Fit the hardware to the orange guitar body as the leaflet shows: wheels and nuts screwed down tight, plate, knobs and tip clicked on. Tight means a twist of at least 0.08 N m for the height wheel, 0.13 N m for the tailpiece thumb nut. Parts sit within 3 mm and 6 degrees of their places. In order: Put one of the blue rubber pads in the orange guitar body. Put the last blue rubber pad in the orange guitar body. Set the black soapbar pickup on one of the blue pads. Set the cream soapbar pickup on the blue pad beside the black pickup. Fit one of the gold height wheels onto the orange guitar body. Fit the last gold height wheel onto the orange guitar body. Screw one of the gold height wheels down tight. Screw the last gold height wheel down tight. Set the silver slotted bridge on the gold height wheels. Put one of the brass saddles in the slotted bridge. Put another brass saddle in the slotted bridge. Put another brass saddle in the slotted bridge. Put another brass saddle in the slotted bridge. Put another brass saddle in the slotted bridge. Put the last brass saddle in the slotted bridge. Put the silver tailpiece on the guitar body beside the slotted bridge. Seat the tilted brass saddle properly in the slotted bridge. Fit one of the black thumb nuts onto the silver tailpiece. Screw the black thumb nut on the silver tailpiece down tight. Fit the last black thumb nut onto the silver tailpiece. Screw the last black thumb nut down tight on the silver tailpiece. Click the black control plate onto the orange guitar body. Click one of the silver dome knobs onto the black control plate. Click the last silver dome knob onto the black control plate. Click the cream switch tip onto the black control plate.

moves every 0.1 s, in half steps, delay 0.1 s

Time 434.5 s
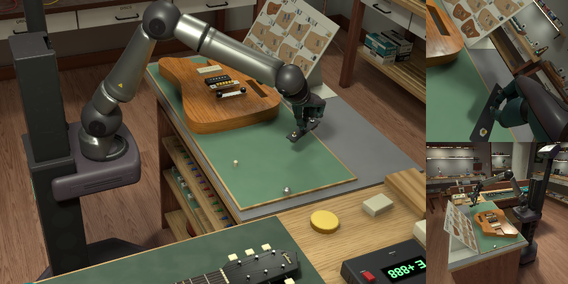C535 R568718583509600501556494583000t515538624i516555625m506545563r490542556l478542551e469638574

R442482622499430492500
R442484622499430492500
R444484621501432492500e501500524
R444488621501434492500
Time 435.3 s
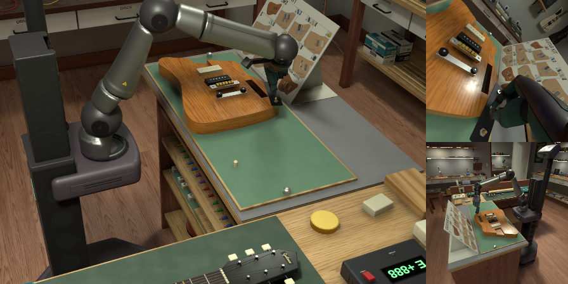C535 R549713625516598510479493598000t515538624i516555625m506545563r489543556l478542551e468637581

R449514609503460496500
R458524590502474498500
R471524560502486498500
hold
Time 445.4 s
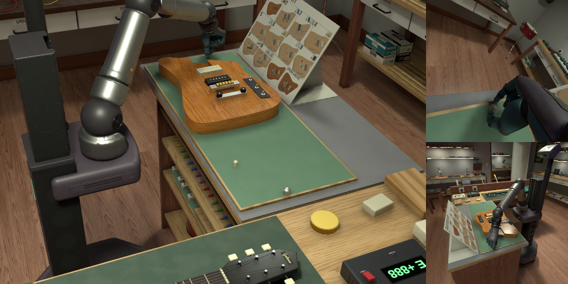C535 R500735726500600500528500596016t515525624i515569626m507543574r490540566l478539560e451649630

hold
R500498496
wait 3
Rt500505500i500493499
Rt500511500i501489500
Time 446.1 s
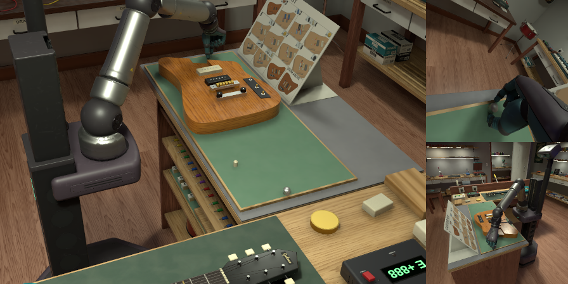C535 R500735726500600500528500596016t515525624i515569626m507543574r490540566l478539560e451649630

Ri500494500
Rt500503500i500495500
Rt500501499i500495498r500500499
Rt501505498i502491497m500500497r500500497l501500498
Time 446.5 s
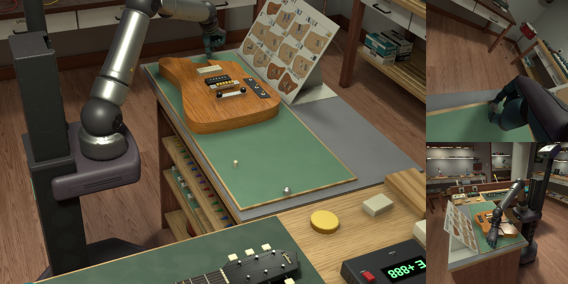C535 R500735726500600500528500596006t515531625i515562626m507543574r490540566l478539560e451649630

Rt501508498
Rt501510498i501492498m500500497r500500497l501500497
Rm500500497r500500497
Rm500500497r500500497l501500498
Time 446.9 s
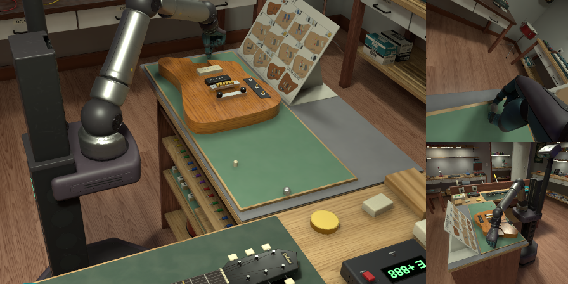C535 R500735726500600500528500596006t515531624i516560625m507543571r490540563l479539557e451649630

Rm500500497r500500497l500500498
hold
Rm500500497r500501497l500500498
R503488492
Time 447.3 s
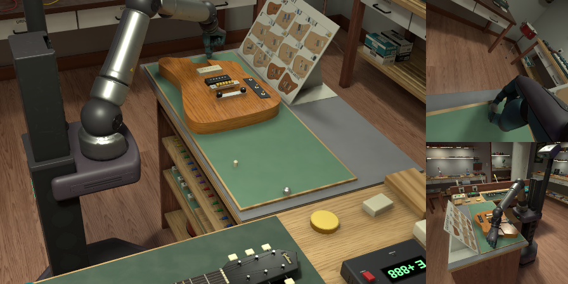C535 R500735726500600500528500596006t515531625i516560626m507544568r490540560l479539554e451649630

R510470479m500500497r500501498l500501498
R521452453502502500500
R537442421m500501498r499501499e498462446
R550440393500504500500l500501499
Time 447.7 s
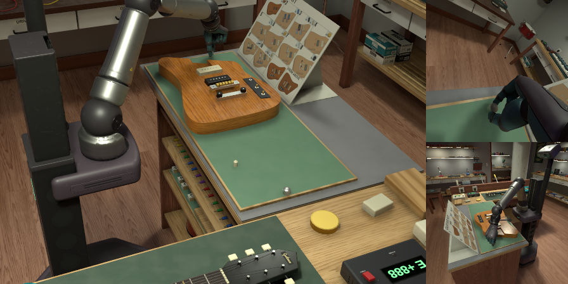C535 R503730722501600500529500596006t515531625i515560626m507544564r490541557l478540552e451647627

R561444372500504500500
R566450363500506500500m500500499r500501499l500501499
R568456357
R568462357498506500500
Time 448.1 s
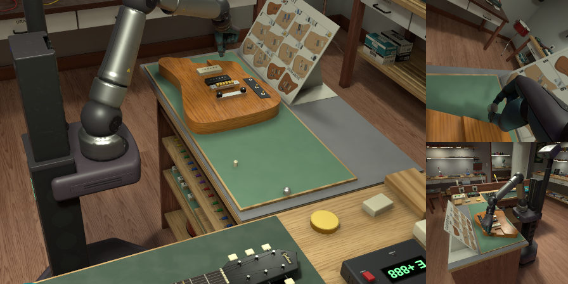C535 R513721701501600501531499595006t515531625i515560626m507545563r490542556l478541551e451639614

R569466355
R569472355498506500500
R571476353
R569484355500506502500e507490455
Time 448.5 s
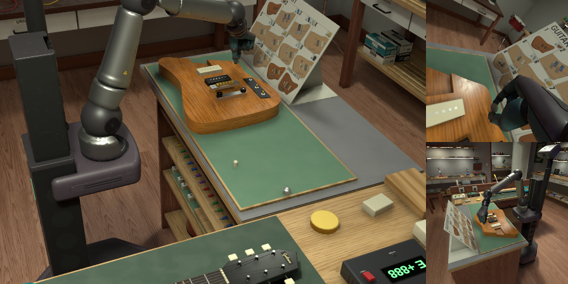C535 R526716677501600500534500594006t515531625i515560626m507545563r490542556l478542551e452634602

R568492359
R558506376500504500500
R545520402
R528524434
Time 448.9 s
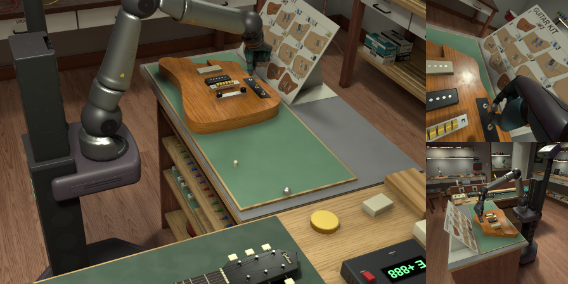C535 R537715655501600500537500593006t515531625i515560626m507545563r490542556l478542551e454633594

R516516466
hold
hold
hold
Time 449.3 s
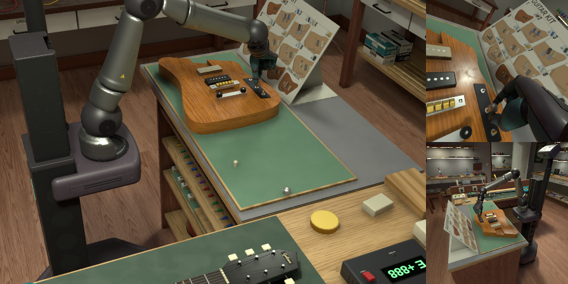C535 R540718649501600500537500593006t515531625i515560626m507545563r490542556l478542551e456633592

R500504498
R500510498
R500512498
R500512498
R500510498
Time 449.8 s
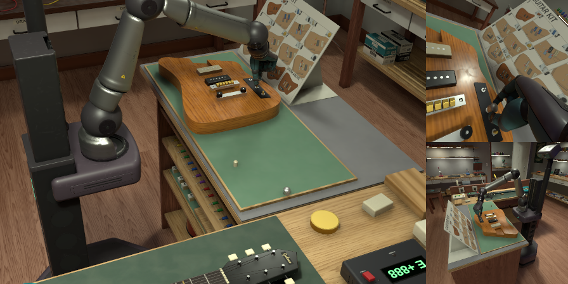C535 R540719649501600500537500593006t515531625i515560626m507545563r490542556l478542551e457634593

R498508498
R498506498
hold
hold
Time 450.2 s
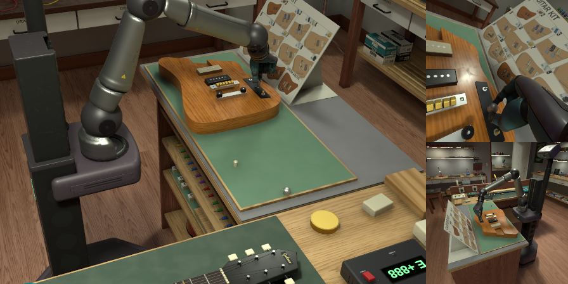C535 R540721649501600500537500593006t515531625i515560626m507545563r490542556l478542551e458634593

R500498498
hold
hold
R500502498
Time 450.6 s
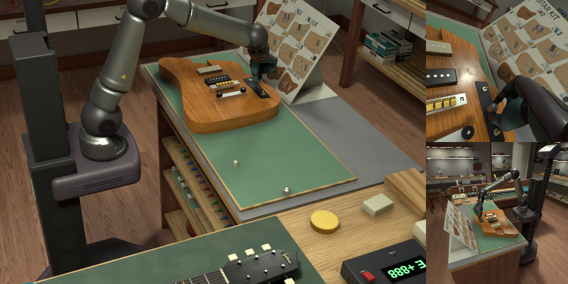C535 R540721649501600500537500593006t515531625i515560626m507545563r490542556l478542551e458634593

R498508498
hold
hold
hold
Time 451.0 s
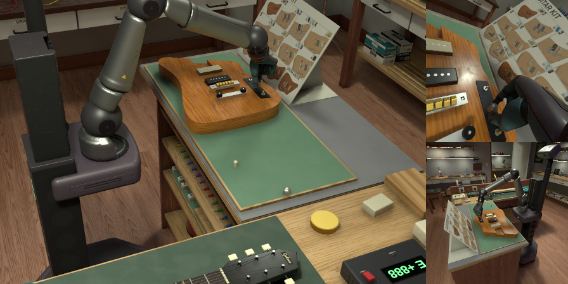C535 R540722649501600500537500593006t515531625i515560626m507545563r490542556l478542551e458634593

Rt501506498i501494498r500501500
R500500498t500502499i500498499
Rt500499500i500501500r500499500
Rt500497500i500503500r500499500
Rt500495500i499505500
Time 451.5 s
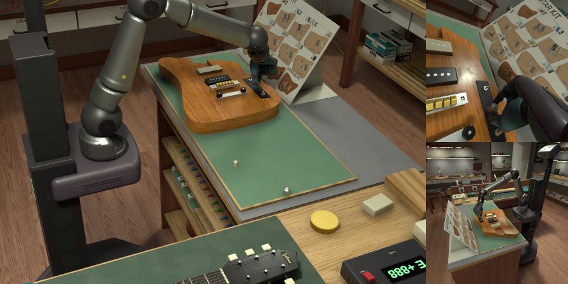C535 R540722649501600500537500593008t515530624i515562626m507545563r490542556l478542551e458634593

Rt500495500i499506500m500499505r500500503l501498502
Rt500498500i500504500m500499504r500499504l501498505
Rm499499508r500499507l500499504
R498494498l500499503
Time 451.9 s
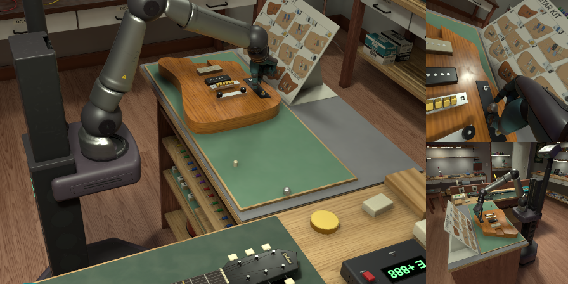C535 R540723649501600500537500593015t515526624i515568626m507543567r490541560l479540555e458634593

R498480498m500501504r500500504l500500502
R498466498500500502500m500500502r500500502
R498468498m500500502r500500502l501500502
Rm500500502
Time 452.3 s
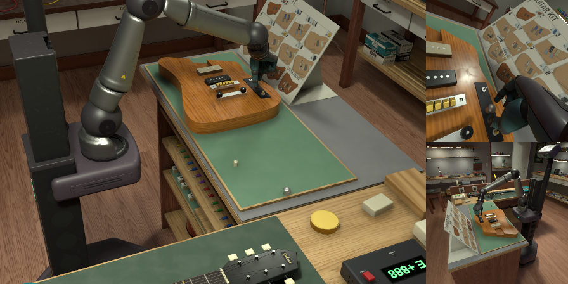C535 R540719649500600500537500593015t515526624i515568626m506543572r490540565l478539557e457634593

Rl500500502
hold
Rm500500501l500500501
hold
Rt500505500i500494500
hold
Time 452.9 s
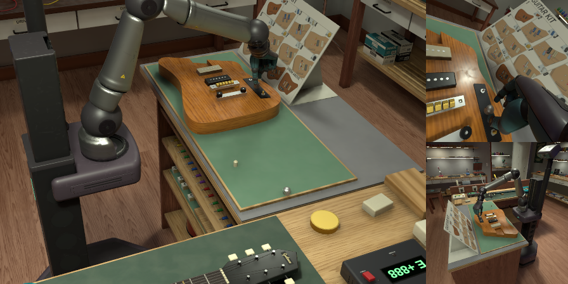C535 R540718649500600500537501593014t515526624i515568626m506543574r490540566l478539559e457634593

Rt500505500i500494500
Rt500504500i500494500
Rt500504500i500494500
Rt500504500i501493500
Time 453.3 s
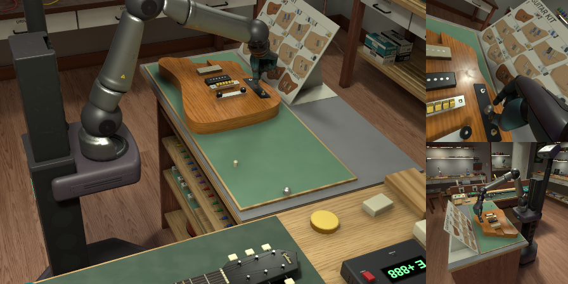C535 R540718649500600500537501593004t515532624i516560626m506543574r490540566l478539560e457634593

Rt500504500i501493500
Rt500504500i501494499
Rt500505500
Rt500505500
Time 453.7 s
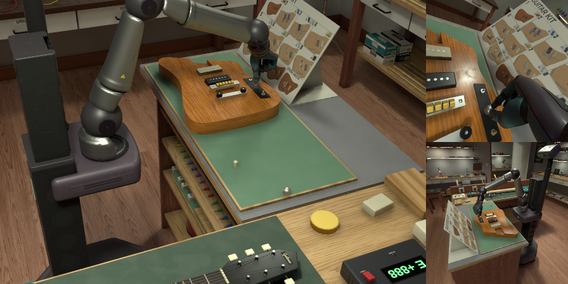C535 R540718649500600500537501593000t515537624i517551625m506543574r490540566l478539560e457634593

Rt500505500
R498502498t500504499i500496499
R498506498t501505498i501494498m500500497r500500498l500500498
R500510498r500500497l501500497
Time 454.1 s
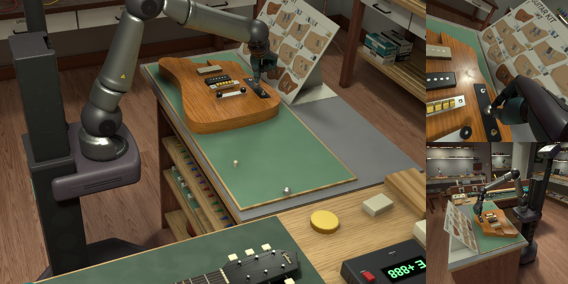C535 R540718649500600500537501593000t515540625i516552626m506543574r490540566l478539559e457634593

R500512498m500500497r500500497
R500514496t500508497i501492497m500500497r500500498l500501498
R498518496500500500500
R498520496m500500499
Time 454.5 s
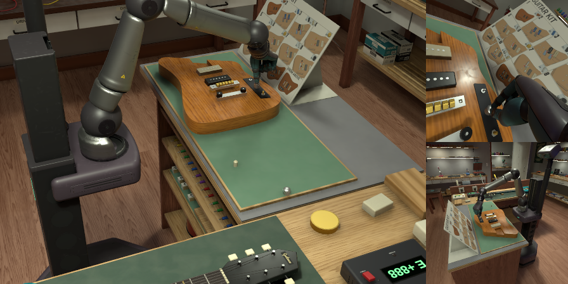C535 R540719649500600500537500593000t515540624i517551625m507543570r490540562l479540556e457634593

R497524494t501508498
R497528494
R498530496
hold
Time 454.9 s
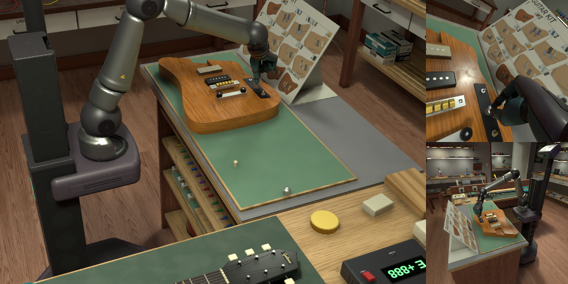C535 R540719649501600501537499593000t515540625i517551625m507543569r490540562l478540556e458634593

hold
R498518496
R497508494
R497500494
R497494494
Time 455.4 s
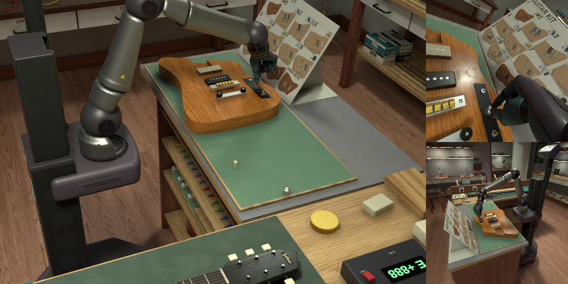C535 R540719649501600500537499593000t515540625i517551625m507543569r490540562l478540556e458634593

R498492496
hold
hold
Rt501509497i502490497
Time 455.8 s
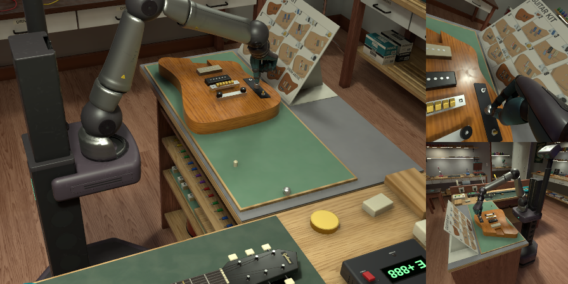C535 R540718649500600500537500593000t515541624i517551625m507543569r490540562l478540556e457634592

Rt501510496i502489496r500501499
Rt501511496i502488496m500500499
Rt501509497i501491497m500501500
Rt501500499i500501500m500500502r500500502l501500501
Rt501490500i499514501m500500505r500498503l500500502
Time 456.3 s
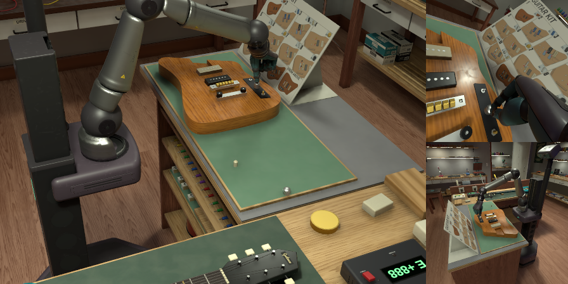C535 R540718649500600500537500593000t514540624i517550625m507544569r490541561l478540556e457634592

Rt501486500i498521502m500500505r500498503
Rt500489500i498514499r500500502l500500502
Rr500500502
Rr500501501
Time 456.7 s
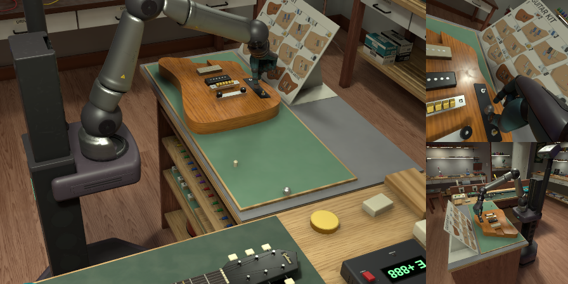C535 R540718649500600500537500593012t515528624i515567627m507544574r490540565l478540558e457634592

Rl500499501
R500508498
R500522498
R500530498
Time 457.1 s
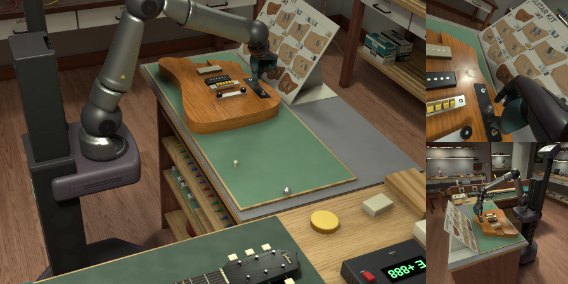C535 R540719649500600500537500593014t515527624i515567625m507544575r490540566l478539559e457634592

hold
hold
hold
hold
Rt500510500i501491500
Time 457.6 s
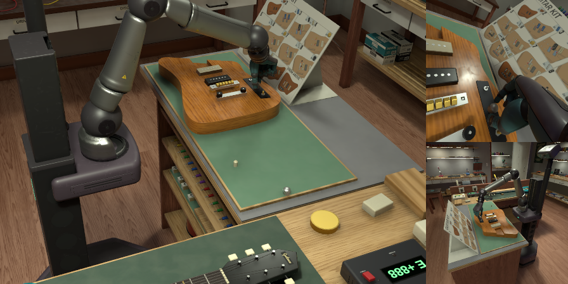C535 R540722649500600500537500593014t515527624i515567625m507544575r490540566l478539559e459634593

Rt500504499i500497499m500500499
Rt500503500i500497500m499500500
Rt500502500i500498500
Rt501506499i501494499m500500499r500500499l501500499
Rt501511497i502490497m500500497r500500497l501500497
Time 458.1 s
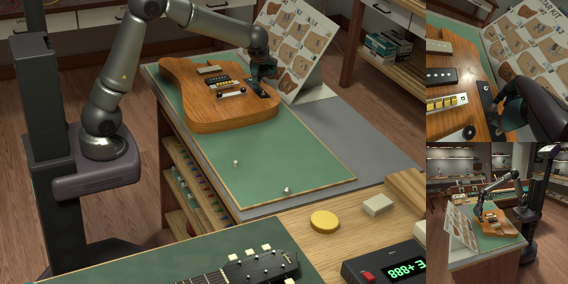C535 R540722649500600500537500593007t515531625i515562625m506544574r490540566l478539559e459634593

R498498498t501512497i502489497
R498496498m500500497r500500497l501500497
R498494498t501511497m500500497r500500497
R498494498m500500497l500500498
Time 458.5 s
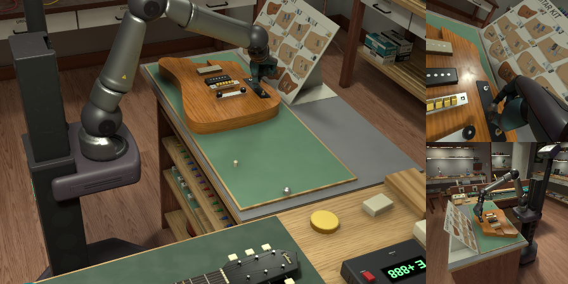C535 R540722649500600500537500593005t515532624i516561625m506544571r491540562l479539556e458634593

Rm500500497r499500497l500500498
hold
Rm500500497r500501497l500501498
hold
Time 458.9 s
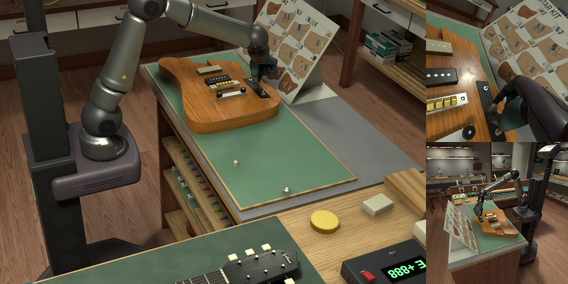C535 R540722649500600500537500593006t515532624i516561625m506544567r490540559l479539554e458634593

Rt501508498i501492498
Rt500503499i500497499m500500501r500499501l500499501
Rt500499500i500501500m500500502
Rt500497500i500503500
Rt500495500i500505500
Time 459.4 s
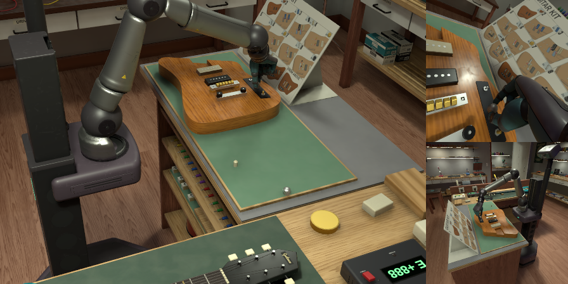C535 R540722649500600500537500593008t515530625i516563626m506544567r490540559l478539553e458634593

Rt500494500i499507500m500500502r500500502l500500503
Rt500496500i499505500m500500502
Rm500500502r500501504
Rm500500502r500500504l501500502
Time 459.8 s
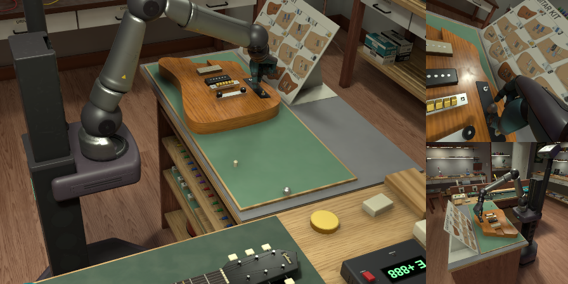C535 R540722649500600500537500593017t515525624i515569626m506544569r490540561l478539556e458634593

Rm500500502r500501503
R500494496i500499500m500500502r500500502l500500502
R501474488m500500502r500500502l500500502
R502450470m500500502
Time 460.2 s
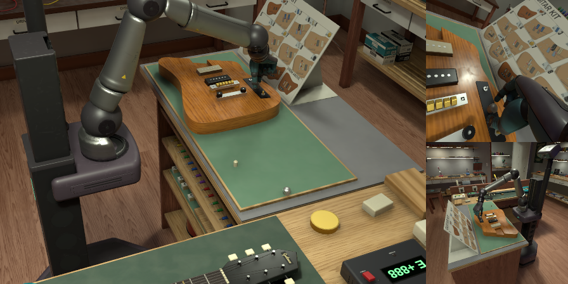C535 R540721649500600500537500593017t515525624i515569626m506544571r491540565l479539558e458634593

R506442429m500500502
R509450388
R513466353m500500501
R515482339e494492466
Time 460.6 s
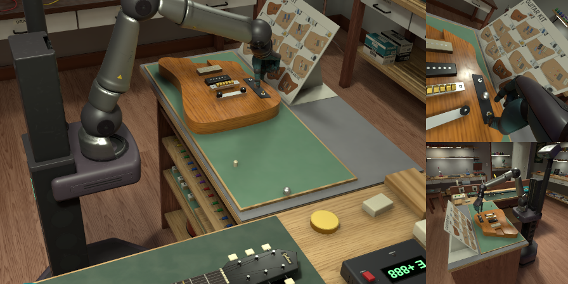C535 R542713636500600500537500593017t515525624i515569626m506544573r491540566l479539559e455632589

R514494333e504498469
R514502333500498500500e515502470
R514508333
R516512333
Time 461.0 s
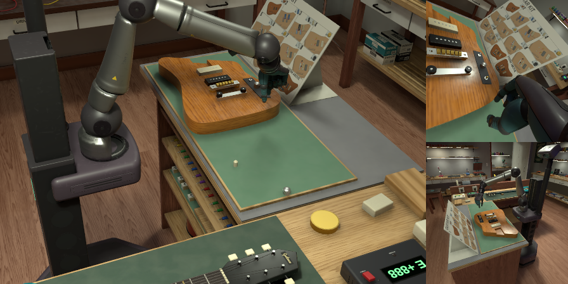C535 R545712608500600500536500593016t515525624i515569626m506544574r491540566l479539559e454631583

R517516335
R515518335
R515522335500498500500
R513524335
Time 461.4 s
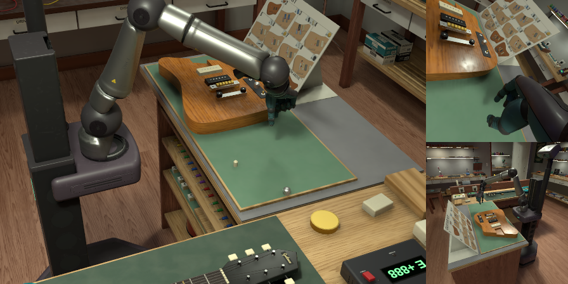C535 R548715581500600500536500593016t515525624i515569626m506544574r491540566l479539559e460633576

R515528335
R515528337
R513532341e565552434
R512534348
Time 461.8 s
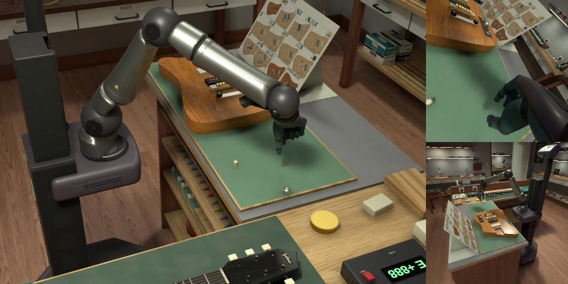C535 R551719553500600500535500594016t515525624i515569626m506544574r491540566l479539559e470639566

R509536370
R508534400
R503522441
R501510474
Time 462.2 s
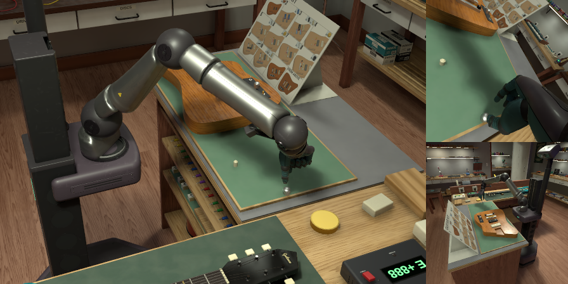C535 R553725531500600500535500594016t515525624i515569626m506544574r491540566l479539559e479648555

hold
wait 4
R496498502
R496498502500498500500
hold
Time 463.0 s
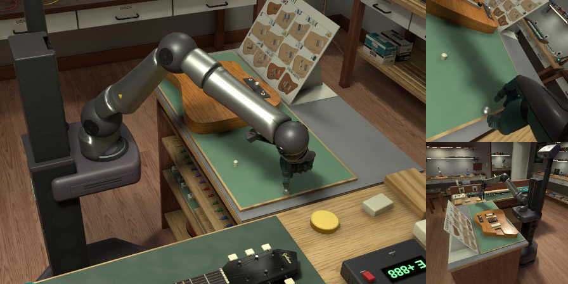C535 R554726529500600500535500594016t515525624i515569626m506544574r491540566l479539559e480650553

R498498502
hold
hold
R498518500
R498536500
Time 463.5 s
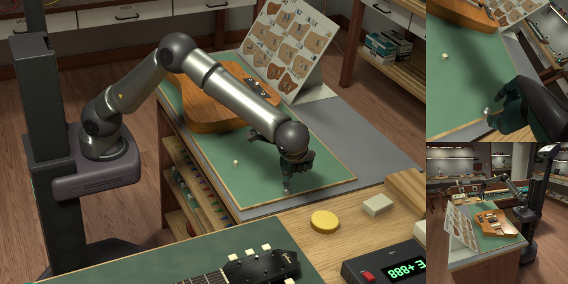C535 R554726530500600500534500594016t515525624i515569626m506544574r491540566l479539559e481650553

R498548500
R498542500500502500500
R498526500
hold
